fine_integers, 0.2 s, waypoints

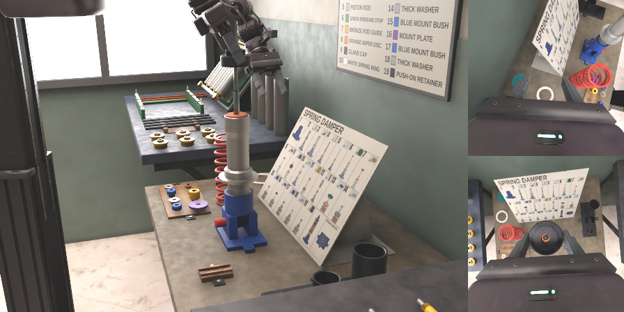R 430 -39 447, 45 12 -88, 26 -97 0, 67. L 545 314 301, 30 -51 -81, -86 -50 0, 66. Base. Camera 424 -1138 575, 0 95 -31, 100 -1 -3
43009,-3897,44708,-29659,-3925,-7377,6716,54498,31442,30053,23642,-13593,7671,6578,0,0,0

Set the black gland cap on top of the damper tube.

42948,-3887,41234,-29598,-3897,-7366,5503,54501,31456,30074,23641,-13592,7674,6579,-1,1,0
